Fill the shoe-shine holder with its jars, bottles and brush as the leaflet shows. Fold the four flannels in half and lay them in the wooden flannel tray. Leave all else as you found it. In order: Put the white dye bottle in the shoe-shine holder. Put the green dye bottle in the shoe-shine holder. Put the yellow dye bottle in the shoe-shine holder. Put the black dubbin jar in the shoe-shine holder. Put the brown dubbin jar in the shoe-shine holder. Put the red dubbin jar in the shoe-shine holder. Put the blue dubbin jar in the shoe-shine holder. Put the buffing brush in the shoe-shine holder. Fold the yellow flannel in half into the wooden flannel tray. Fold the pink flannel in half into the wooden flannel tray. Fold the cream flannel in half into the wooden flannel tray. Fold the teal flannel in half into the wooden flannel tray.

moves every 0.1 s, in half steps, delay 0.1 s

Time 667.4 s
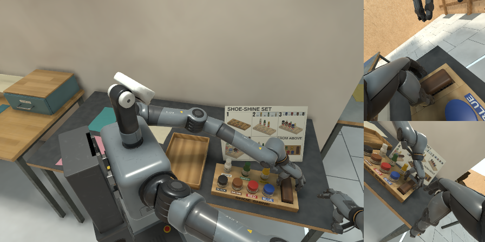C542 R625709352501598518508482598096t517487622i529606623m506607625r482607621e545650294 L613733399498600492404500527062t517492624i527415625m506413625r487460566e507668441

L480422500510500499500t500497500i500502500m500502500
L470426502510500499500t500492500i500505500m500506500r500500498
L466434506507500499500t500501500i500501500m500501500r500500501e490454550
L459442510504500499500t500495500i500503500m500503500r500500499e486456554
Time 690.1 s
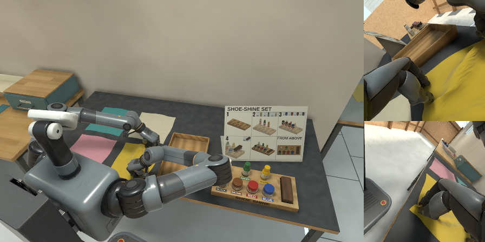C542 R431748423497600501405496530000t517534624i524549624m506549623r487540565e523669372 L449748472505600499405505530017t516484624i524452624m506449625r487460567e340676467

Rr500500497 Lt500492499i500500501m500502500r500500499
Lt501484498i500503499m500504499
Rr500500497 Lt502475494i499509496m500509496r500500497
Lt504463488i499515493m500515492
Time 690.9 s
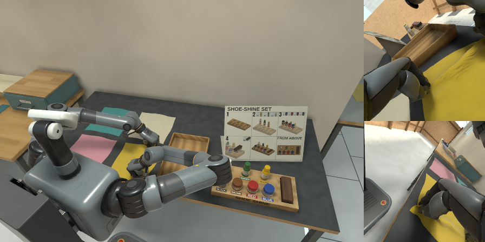C542 R431748423497600501405496530000t517535624i524549625m506547623r487541558e523669372 L448748472505600498405505530000t516466622i523457622m506460621r487460563e340676467

Rr500501499 Lr500500497
Rr500501499
Lr500499498
Lt504475490
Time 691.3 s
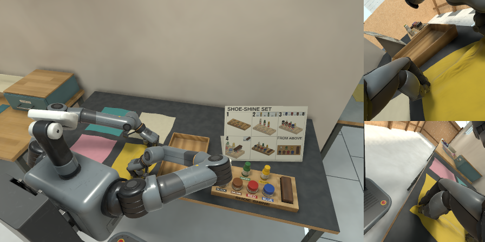C542 R431748423497600501405496530000t517535624i524549625m506547623r486542557e523669372 L449748472505600498405505531000t516464622i523456623m506459621r487460559e340676467

L502494500500504502500t503481494i500506497m500501498r500500501
L504486497500508502500t502490498i500496500m500492501r500501505
L507484493t501503502i501484502m500485503r500501506
Rm500488493 L509488491t500512501i502481501m500475504r500501506
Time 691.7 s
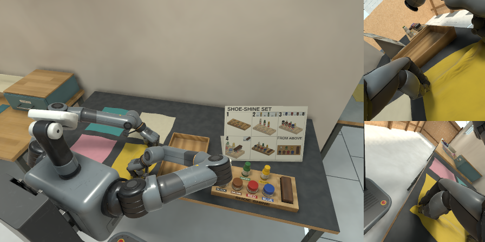C542 R431748423496600501405496530000t517535624i524549625m506547623r486542556e523669372 L449746471504600498406504534000t517462622i524451624m506454622r487460561e341676467

L509496493t500519502i502480501m500474503r500500505
L507502495t500520500i502483500m500477500
Rt504535484 Lt500515500i502484500m500485499
L502502498
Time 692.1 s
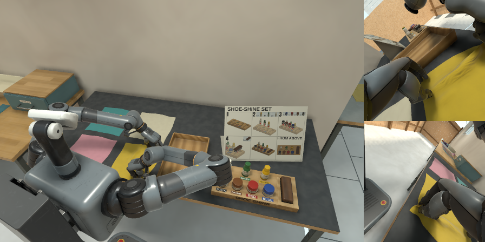C542 R431748423496600501405496530000t517535624i524549625m506547623r486542556e523669372 L451746470504600498406504534037t517480624i526429625m506425625r487460567e342675468

hold
Ri499482491
hold
L500506502
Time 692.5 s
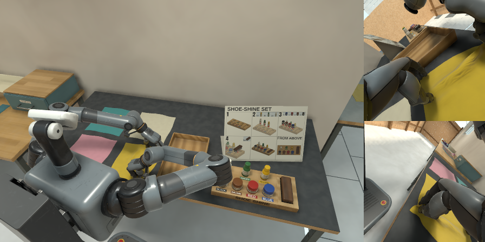C542 R431748423497600501405496530000t517536624i524550625m506547623r486542556e523669372 L451746469504600498406504534050t517486623i527420625m506420625r487460567e342676468

L500512502
L500514500
L500512500
L498510502
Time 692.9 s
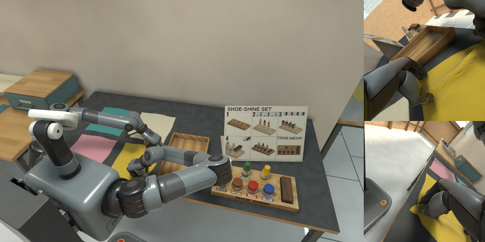C542 R431748423497600501405496530000t517536624i524550625m506547623r486542556e523669372 L451748469504600498406504534050t517487623i527420625m506420625r487460567e343677468

L498512502500500502500
L498512500
hold
hold
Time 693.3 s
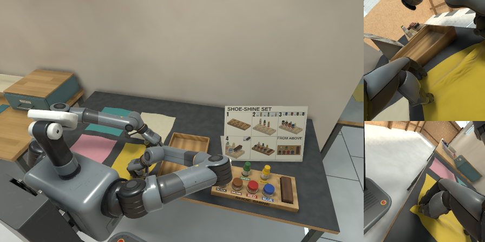C542 R431748423497600501405496530000t517536624i524550625m506547623r486542556e523669372 L451748470503600499406503534050t517487623i527420625m506420625r487460567e343676468

Lt500496500i500503500m500503500
Lt500494500i500505500m500505500
Lm500505500
Li500505500m500505500
Lt500500501i500505500m500505500
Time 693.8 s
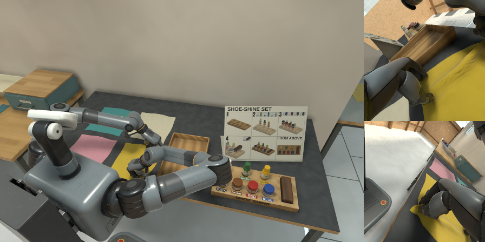C542 R431748423497600501405497530000t517536624i524550625m506547623r486542556e523669372 L451748470503600499406503534045t517485623i526425625m506424625r487460567e343676468

Li500505500m500505500
Li500505500m500505500
Lt500499500i500505500m500505500
Li500505500m500505500
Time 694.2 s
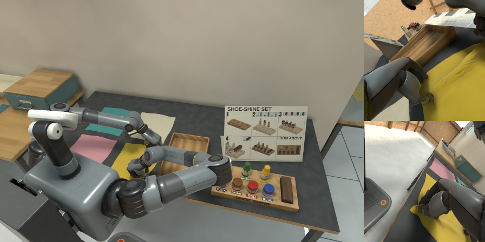C542 R431748423497600501405496530000t517536624i524550625m506547623r486542556e523669372 L451748469503600499406503534039t517486624i526431625m506430625r487460567e343676468

Li500505500m500505500
Lt500499500i500505500m500505500
Li500505500m500505500
Li500505500m500505500
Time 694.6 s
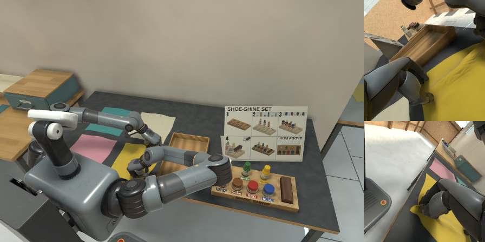C542 R431748423497600501405496530000t517536624i524550625m506547623r486542556e523669372 L451748470503600499406503534033t517486624i525437625m506436625r487460567e343676468

Li500505500m500505500
Li499505500m500505500
Li499505500m500505500
Li499506500m500505500
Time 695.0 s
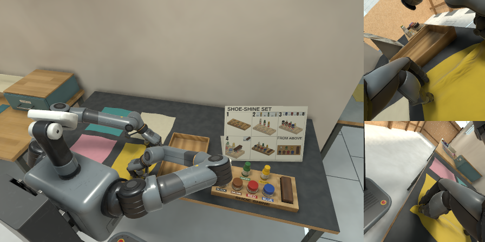C542 R431748423497600501405496530000t517536624i524550625m506547623r486542556e523669372 L451748470503600499406503534027t517486624i524442625m506442625r487460567e343676468

Li499506500m500505500
Li499506500m500505500
Li499506499m500506500
Lt500495500i500504499m500504500
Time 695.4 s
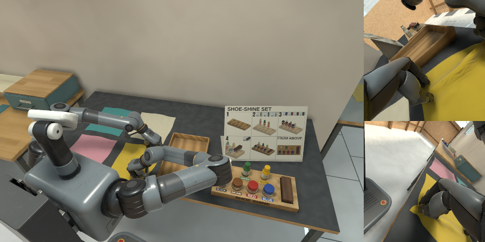C542 R431748423497600501405496530000t517536624i524550625m506547623r486542556e523669372 L451748469503600499406503534022t517486624i524449625m506448625r487460567e343676468

Lt501481497i499507497m500506496r500500499
Lt502468493i499512495m500512493r500500497
Lt503460488i499515492m500515490
Lt503467489i499512494m500511494r500500497
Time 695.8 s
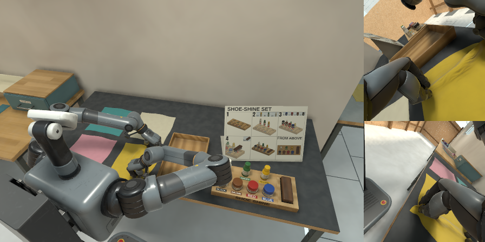C542 R431748423497600501405497530000t517536624i524550625m506547623r486542556e523669372 L451748470503600499406503534000t517470622i523459621m506457621r487460565e343676468

Lm500508496r500500497
Lr500500497
Lt504477491r500500497
Lr500500497
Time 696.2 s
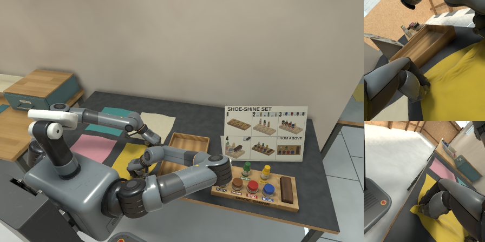C542 R431748423497600501405497530000t517536624i524550625m506547623r486542556e523669372 L451749470503600499406503534000t516465621i523457622m506461619r487460562e343677468

L500504502t503477492m500505497
L500498502500498502500t503483495i500503498m500499500r500500501
L498490502503496504500t501491500i500495501m500490503r500500505
L498486500t500504502i501485502m500482504r500501506
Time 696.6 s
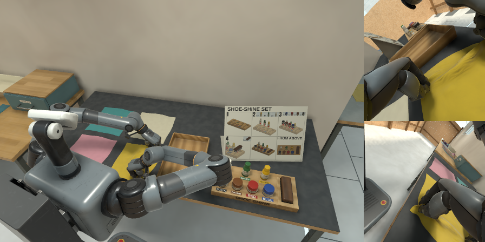C542 R431748423497600501405496530000t517537624i524550625m506547623r486542556e523669372 L451748470502600499406502533000t517463621i523454623m506459620r487460560e343677468

L500488500t500512502i502479501m500474504r500500506
L500494500t500519501i502476501m500473503
L500498500t500520501i502482500m500477501
L500502500t500515500i501485500m500485500
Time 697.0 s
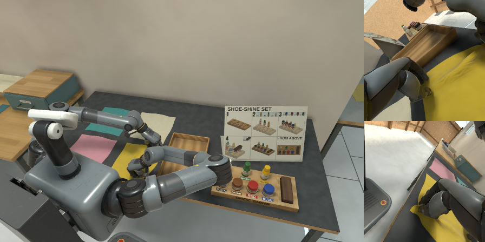C542 R431748423497600501405496530000t517537624i524550625m506547623r486542556e523669372 L451746470502600500405501532028t517475623i526431625m506431625r487460567e343675468

L500506500
L500508500
L500510500
L500510502
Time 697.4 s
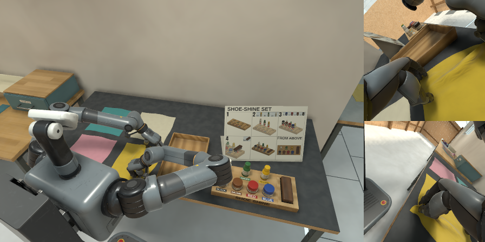C542 R431748423497600501405496530000t517537624i524550625m506547623r486542556e523669372 L451747469502600500405501532050t517486623i527420625m506420624r487460567e343676468

L498508502
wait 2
L500504502
hold
L498504502
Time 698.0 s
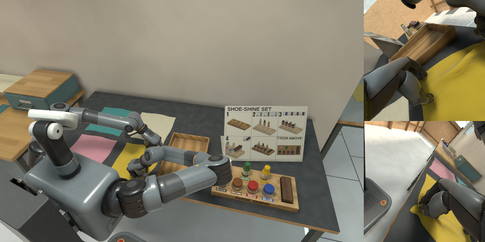C542 R431748423497600501405496530000t517537624i524550625m506547623r486542556e523669372 L451748469501600500405501532050t517486623i527420625m506420624r487460567e343676468

L495504505
L491504505i500501500
L485504506
L483504507
L483504507t499503501e488492498
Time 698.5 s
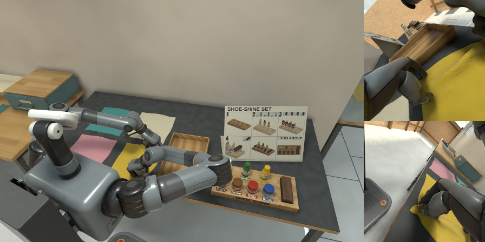C542 R431748423496600501405496530000t517537624i524550625m506547623r486542556e523669372 L449748470502600500405501532048t517484623i527420625m506420624r487460567e342676467

L481504505
L481504505t499505501
L485504504
L489504506t500506500i500499500
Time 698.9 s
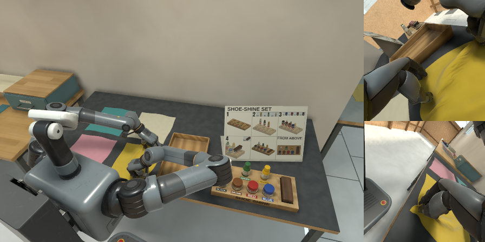C542 R431748423496600501405496530000t517537624i524550625m506547623r486542556e523669372 L446748471502600500405501532047t516483624i527421625m506420624r487460567e339675467

Lt500506500
Lt500507500
L498504500498500500500
hold
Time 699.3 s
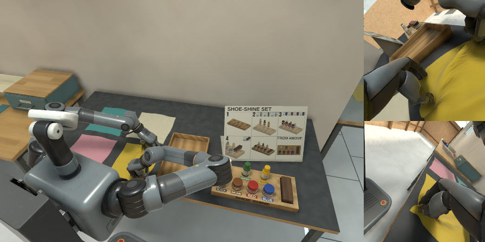C542 R431748423497600501405496530000t517537624i524550625m506547623r486542556e523669372 L445748471501600500405501532049t517485624i527420625m506420624r487460567e338674467

Lt500505500
Lt501500500i500503500m500503500
L496504503t501492499i500505499m500504499r500500499
L494506503t502480497i499510499m500509498r500500497
L494506503t503469493i499514498m500514497
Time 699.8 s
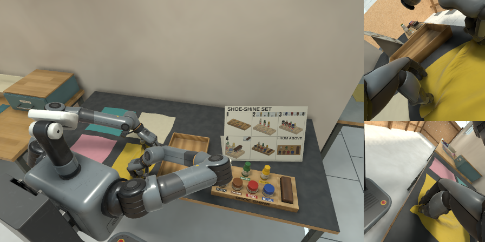C542 R431748423497600501405496530000t517537624i524550625m506547623r486542556e523669372 L445748471501600500405501532048t517486624i526422625m506422624r487460567e338675467

L496504501t503467491i499515497m500514496r500500497
L496502501t502477492i499513497m500513497r500500497
L494502503t500493499i499508499m500507500r500500497
L494500503500500498500t499506504i500502501m500502502r500500497
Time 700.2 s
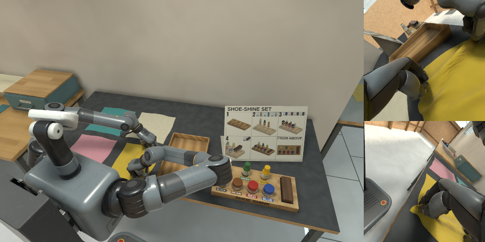C542 R431748423497600501405496530000t517537624i524550625m506547623r486542556e523669372 L444749472501600499405501532000t520453616i525438622m506437620r487460563e337675466

L494500503t499509505i500500501m500499502
Lt499510504i500498501m500497502r500499500
L496500501t498512504i500495502m500495502r500500504
Lt498514503i501493502m500494502r500500506
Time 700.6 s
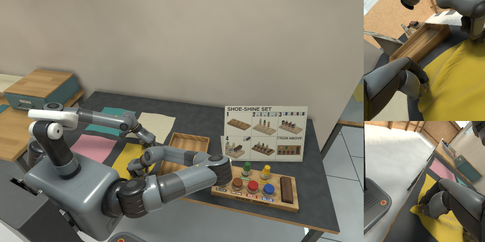C542 R431748423497600501405496530000t517537624i524550625m506547623r486542556e523669372 L443749472502600499405502532004t518460620i525439623m506439622r487460560e336675466

Lm500494502
Lt499510502i501494501
Lt500508502i500495501
Lt500508502
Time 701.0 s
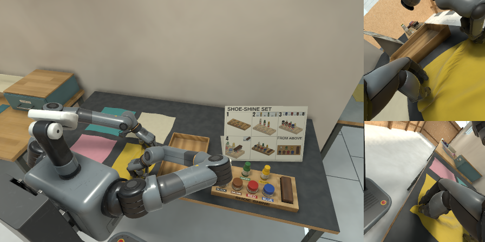C542 R431748423497600501405496530000t517537624i524550625m506547623r486542556e523669372 L442748472502600499405502532019t517470622i525434624m506434624r487460566e336674466

Lt500508501i500497500
Li500500499
L498504502t500511501i500499500m500497500
L500498502t500514501i500497500m500494500
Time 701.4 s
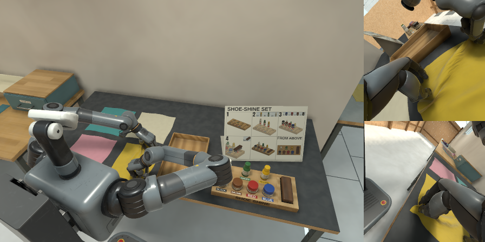C542 R431748423496600501405496530000t517537624i524550625m506547623r486542556e523669372 L443748472502600500405502532025t517473623i526430625m506432625r487460566e336674466

L504492499
L510490498t500515499i501493500m500491500
L514492498t500508499i501489500m500490500
L512498498t500503500
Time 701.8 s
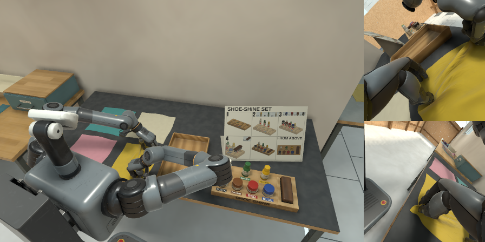C542 R431748423497600501405496530000t517537624i524550625m506547623r486542556e523669372 L444747472502600499405502532044t517487624i526427625m506426625r487460566e337674466

L508504499t500499500
L502510500t500498500
L500512500
L500510500
